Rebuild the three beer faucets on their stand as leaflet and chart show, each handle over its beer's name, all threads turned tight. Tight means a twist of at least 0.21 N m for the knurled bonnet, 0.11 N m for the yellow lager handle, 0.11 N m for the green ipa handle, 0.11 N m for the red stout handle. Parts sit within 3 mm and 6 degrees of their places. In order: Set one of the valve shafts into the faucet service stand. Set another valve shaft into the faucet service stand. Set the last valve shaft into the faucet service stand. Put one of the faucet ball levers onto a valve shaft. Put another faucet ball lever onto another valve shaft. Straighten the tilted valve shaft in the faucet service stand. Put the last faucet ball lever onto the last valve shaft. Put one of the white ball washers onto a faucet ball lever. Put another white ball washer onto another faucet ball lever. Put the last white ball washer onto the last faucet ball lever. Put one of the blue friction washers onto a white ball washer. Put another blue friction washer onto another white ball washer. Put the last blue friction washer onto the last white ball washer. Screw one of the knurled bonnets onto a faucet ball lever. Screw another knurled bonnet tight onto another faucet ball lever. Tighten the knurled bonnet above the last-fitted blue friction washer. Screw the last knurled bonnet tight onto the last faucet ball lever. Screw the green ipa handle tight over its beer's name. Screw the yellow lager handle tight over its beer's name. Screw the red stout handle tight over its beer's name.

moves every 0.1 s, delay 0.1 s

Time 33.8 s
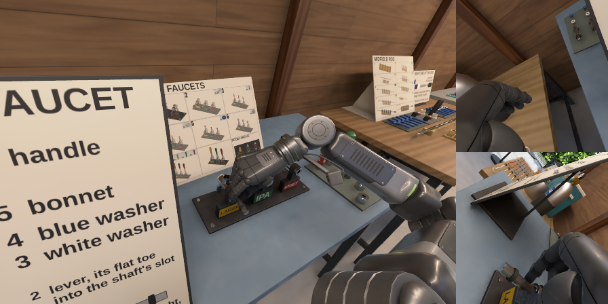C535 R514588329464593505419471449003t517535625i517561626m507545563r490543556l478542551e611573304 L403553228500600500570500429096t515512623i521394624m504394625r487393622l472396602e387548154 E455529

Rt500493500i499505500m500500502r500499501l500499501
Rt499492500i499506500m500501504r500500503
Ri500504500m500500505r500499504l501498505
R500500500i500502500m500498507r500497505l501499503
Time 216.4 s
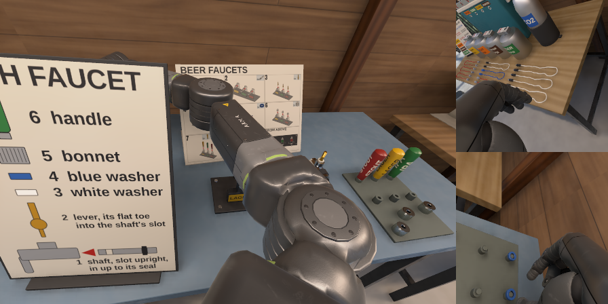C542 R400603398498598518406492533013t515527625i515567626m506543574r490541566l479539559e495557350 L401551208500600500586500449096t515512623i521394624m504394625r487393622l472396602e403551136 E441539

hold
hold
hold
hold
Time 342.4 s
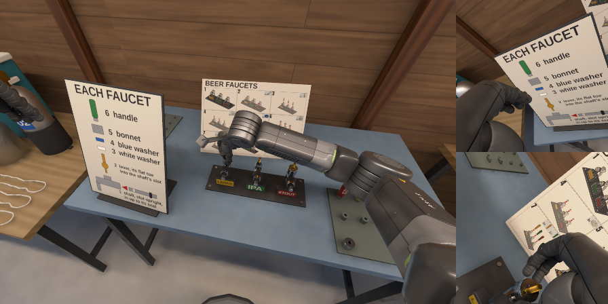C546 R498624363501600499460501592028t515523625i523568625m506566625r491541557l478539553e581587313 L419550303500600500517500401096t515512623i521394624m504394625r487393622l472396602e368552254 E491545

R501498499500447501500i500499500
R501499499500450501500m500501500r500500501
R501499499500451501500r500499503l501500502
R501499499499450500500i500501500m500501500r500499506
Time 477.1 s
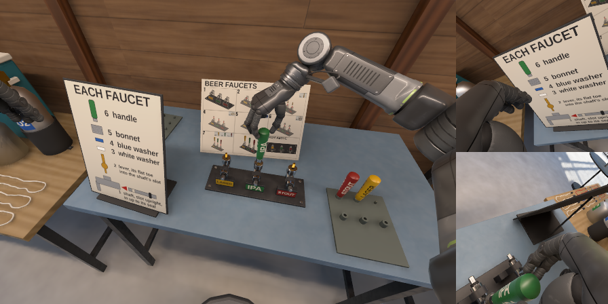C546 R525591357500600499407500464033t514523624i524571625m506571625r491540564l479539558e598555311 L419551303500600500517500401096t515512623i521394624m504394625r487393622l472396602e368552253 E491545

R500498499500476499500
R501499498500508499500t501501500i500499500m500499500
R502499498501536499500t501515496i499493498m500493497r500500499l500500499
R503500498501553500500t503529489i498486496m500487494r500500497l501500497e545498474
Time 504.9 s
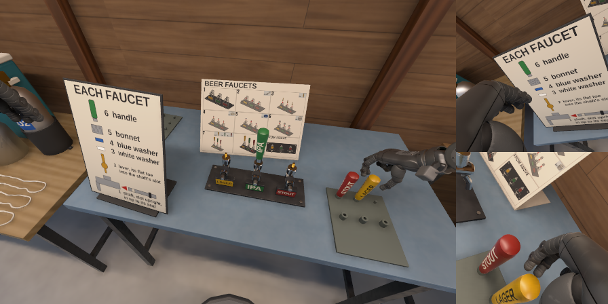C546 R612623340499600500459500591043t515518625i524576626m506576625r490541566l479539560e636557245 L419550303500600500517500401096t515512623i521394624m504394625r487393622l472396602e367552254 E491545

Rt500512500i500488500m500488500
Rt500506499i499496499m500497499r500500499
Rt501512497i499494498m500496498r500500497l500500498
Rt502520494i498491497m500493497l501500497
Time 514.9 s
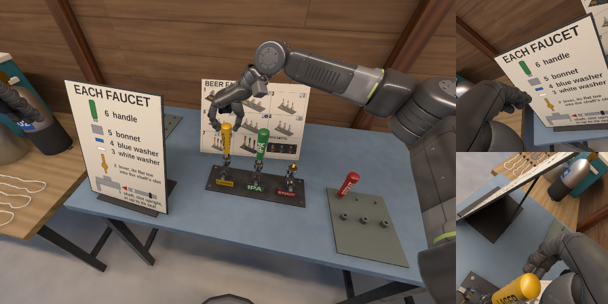C546 R498591362500600499401500511033t514523624i524571626m506571625r490540563l478540555e586549318 L419551303500600500517500401096t515512623i521394624m504394625r487393622l472396602e368552253 E491545

R500498499500441500500r500500502l501499502
R500498499500443501500t501502500i500497500m500498500l500501502
R501499498500463501500t501503500i500498500
R501499498501491500500t502517496i499491498m500492497r500500498l500501500
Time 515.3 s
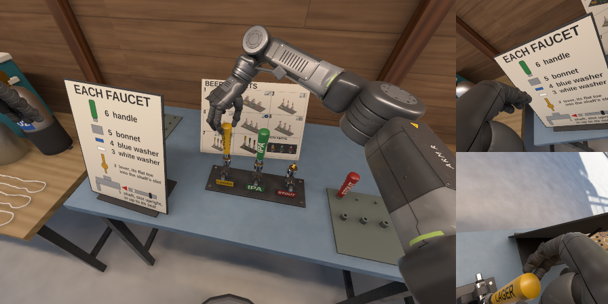C546 R498591362499600499421499439031t515523624i524570626m506570625r490540566l479539559e568554323 L419551303500600500517500401096t515512623i521394624m504394625r487393622l472396602e368552253 E491545

R503499499501523498500t503532489i498484495m500485494r500500497l500500498e526496496
R503499499501545499500t505542480i497479492m499481491
R502499498500556500500t505539482i497480493m499483493r500500497l501500497
R501499498501556501500t505536484r500500497e547487484
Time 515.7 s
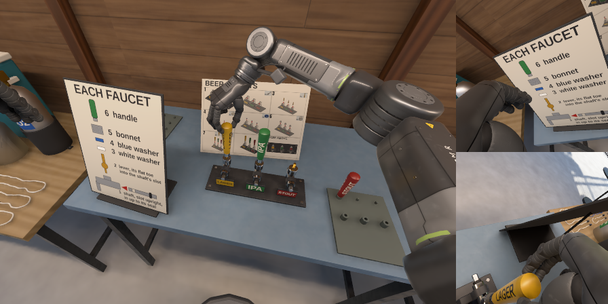C546 R498591362500600500405501470024t514528623i524567625m505567624r490540563l479539557e574553322 L419550303500600500517500401096t515512623i521394624m504394625r487393622l472396602e368552253 E491545

R500499499501552500500t505532487i498482494m501484494r500500497l501501498
R500499499501549500500t504526491i498486496m501488496r500500497l500501498e523475488
R500500499500547501500t504518495i499490498m501492498l500500498
R500500499500546501500t503512497i499493499m500495499r500501497l500500498
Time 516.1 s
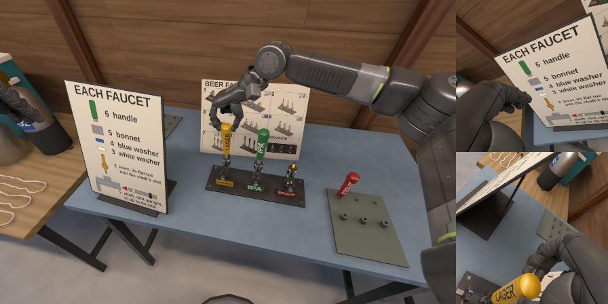C546 R498591362501600500408501539024t514528624i524567625m506567624r491540559l479540554e588546317 L419551303500600500517500401096t515512623i521394624m504394625r487393622l472396602e368552253 E491545

R500500498500545500500t503508498i499495499m500497499l500501498e497485499
R500500498501546500500t503505499i499497499m500498500e489499505
R500501499501551500500i499496499r499501499
R500501499500556500500t503510498i498493499m500495499r499502500l500501500
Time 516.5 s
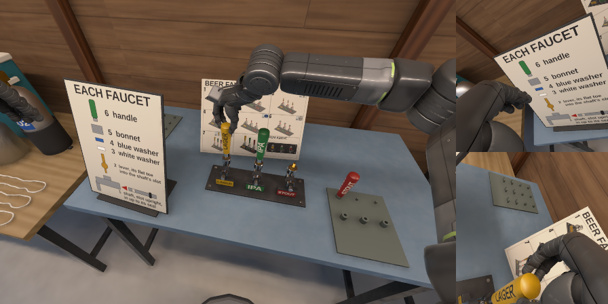C546 R498591362500600500448500585026t515527624i524568625m506568625r491541557l479541552e588541316 L419550303500600500517500401096t515512623i521394624m504394625r487393622l472396602e368552253 E491545

R500500499500560499500t503518495i498490497m500492497
R500500499500555499500t502514496i499493498m500494498
R500499499t500504499i500498499m500499499r500499500l500499500
R501499499500502499500t500499500i500501500m500501500
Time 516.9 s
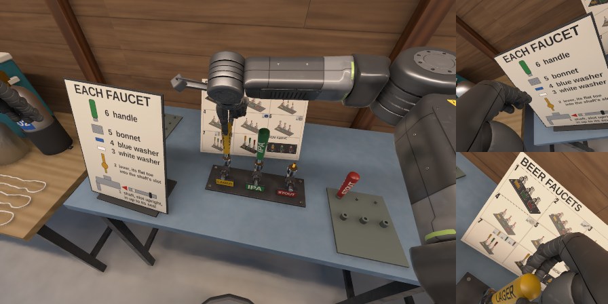C546 R498591362499600500520500598025t515527624i524567625m506567625r490543557l478542552e573539321 L419551303500600500517500401096t515512623i521394624m504394625r487393622l472396602e368552254 E491545

R502499499500472499500t501498500i500502500m500502500
R502500499500452500500t501498500i500503500m500502500e538506490
R502499499500445500500
R502498499500445500500t500499500m500501500e534506488
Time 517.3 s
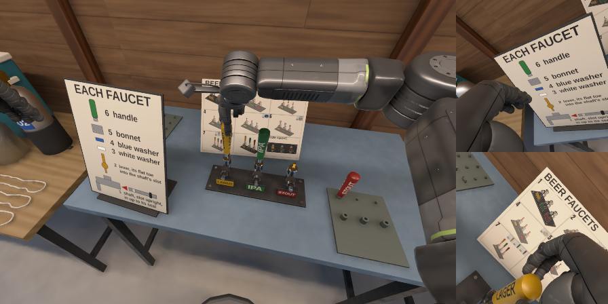C546 R498591362500600500479500598031t515524624i524570625m505569625r490542557l478541552e579540319 L419550303500600500517500401096t515512623i521394624m504394625r487393622l472396602e368552254 E491545

R501498500500449500500r500498503l500500502
R501499500500452501500
R500499500500454501500m501501500
R501499500500454501500r500500502l500500502
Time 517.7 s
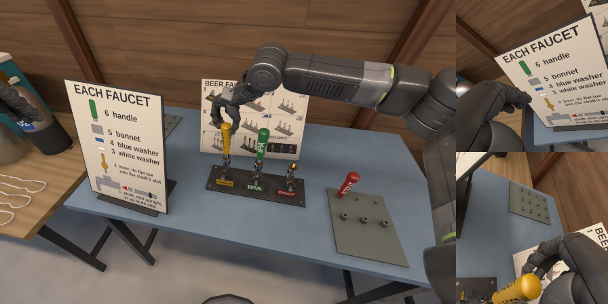C546 R498591362501600500422501562032t515523624i524571625m506570625r490540560l478541554e589544316 L419550303500600500517500401096t515512623i521394624m504394625r487393622l472396602e368552253 E491545

R501498500500453501500r500500502l501498503e489511506
R502499500500451500500r500500502l501498503
R501498500500448500500r500500502l501499504
R501499499500445500500r500500502
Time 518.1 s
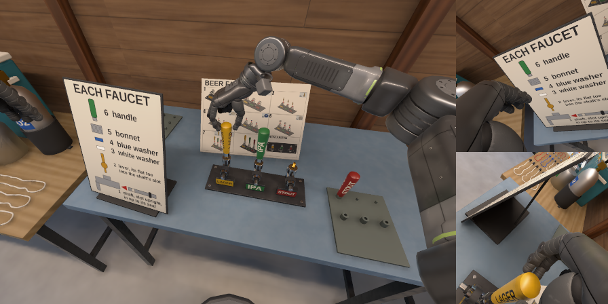C546 R498590362501600500400501502033t515523624i524571625m506571625r490539562l479539557e585549318 L419550303500600500517500401096t515512623i521394624m504394625r487393622l472396602e368552253 E491545

R501499499500442500500r500500502e445504516
R501499499500450500500t500503500i500496500m500496500r500501503
R500498498500473500500t500504500
R501499498500504500500t500501500i499500500m499500500
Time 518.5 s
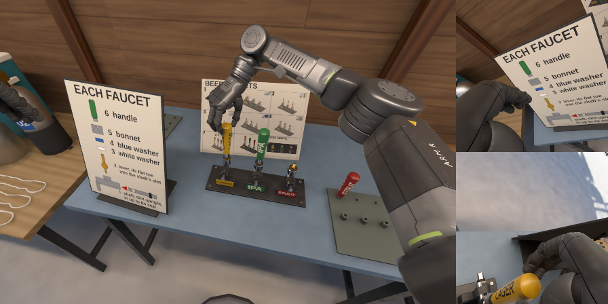C546 R498591362499600500423500437030t515525624i524570625m506569625r490540565l479539559e567552323 L419551303500600500517500401096t515512623i521394624m504394625r487393622l472396602e368552253 E491545

R503499499500533499500t501513497i499495499m500496498r500500499l500500499e537500493
R504500499500551500500t503527491i498488496m500489495r500500497l501500497
R502499498501556500500t505537484i498481494m499483493e551491485
R500499498501555500500t506537483i497480493m499482492r500500497l501501497e540481485
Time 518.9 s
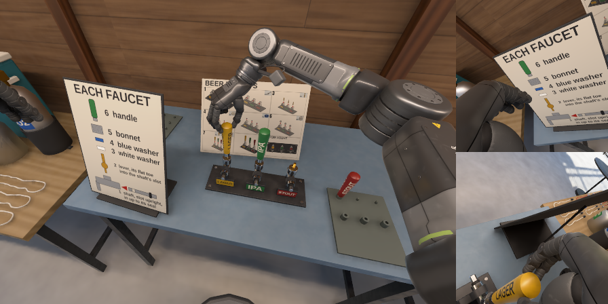C546 R498591362500600500403500477025t514529623i524568625m506568624r490540564l479539557e576552321 L419550303500600500517500401096t515512623i521394624m504394625r487393622l472396602e368552253 E491545

R499499498500550501500t506537483i497478493m499480492r500500497
R499499498500546501500t506534485i497479493m500483493r500500497l500500498
R499499498501544501500t505529488i498483495m500486495r500500497l500500498e509474492
R499500498501544500500t504523492i498487497m501490497l500500498
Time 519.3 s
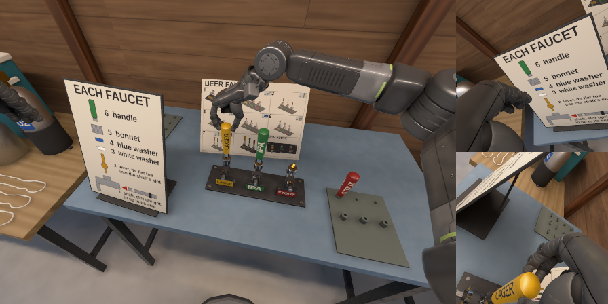C546 R498591362501600499410501543023t514529623i524568625m505566624r490540561l479540555e588545316 L419550303500600500517500401096t515512623i521394624m504394625r487393622l472396602e368552253 E491545

R499500498501544500500t504517495i499490498m501493498r500501497l500501498e495487500
R499500498500546500500t503510498i499493499m501496499l500501498e487505507
R499500498500552500500t503507499i499495499m501497499r500501498
R499500498501557500500t503504499i499497499m500499500r499501499l500501499
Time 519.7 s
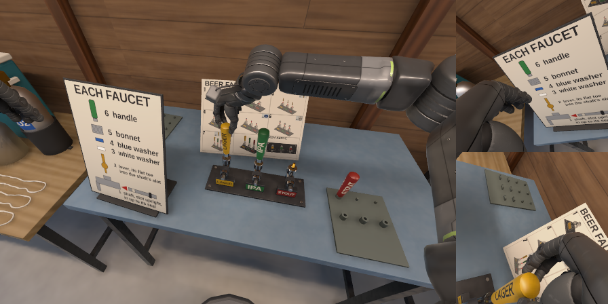C546 R498591362500600499451501587025t514527624i524568626m506567625r490541557l479541552e587540316 L419551303500600500517500401096t515512623i521394624m504394625r487393622l472396602e368552253 E491545

R499500499501560499500t503505499i499496499r499502499
R499500499501552499500t503509498i499494498m500497499
R499500499501531499500t504515496i498491498m500494498r500501500l500500501
R500500499t505523492i498488496m500490496
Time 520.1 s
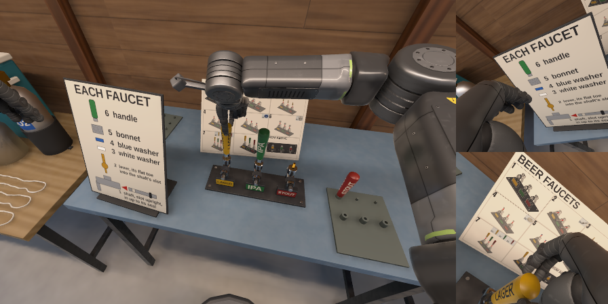C546 R498591362500600499522501598026t514527624i524568625m506567625r490543556l478541551e573538321 L419551303500600500517500401096t515512623i521394624m504394625r487393622l472396602e368552254 E491545

Rt505525492i498487496m500489496l501500500
Rt505525492i498486496m500488496r500500499l500500499
Rt504522493i498488496m500490496
R500499499500497500500t502509498i499495499m500496499e501496499
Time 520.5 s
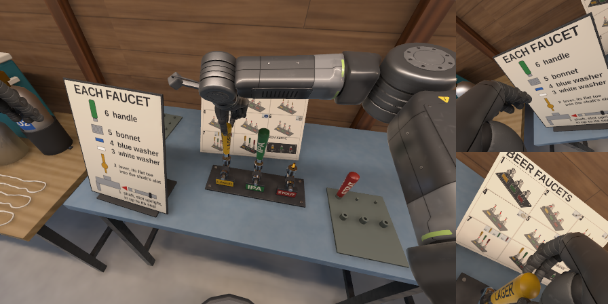C546 R498591362500600500526500597024t514528624i524568625m506566625r490543556l478541551e569538321 L419551303500600500517500401096t515512623i521394624m504394625r487393622l472396602e368552253 E491545

R500499499500492500500t500499500i500501500m500501500r500500501l500500501
R500500500500475500500i500501500m500501500
R500500500500456500500t500499500i500501500m500502500
R502499499500445501500i500501500e544510488
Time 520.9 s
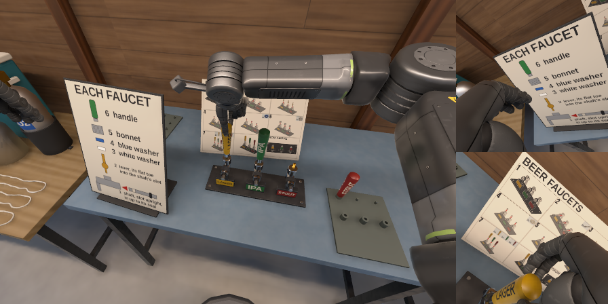C546 R498591362501600499504501600028t514525624i523569625m506569625r490543557l478541552e573538321 L419551303501600500517500401096t515512623i521394624m504394625r487393622l472396602e368552253 E491545

R503498499500445501500i500501500e539507487
R503498500501448501500
R502498500501452501500i500499500e518511494
R501498500500454501500
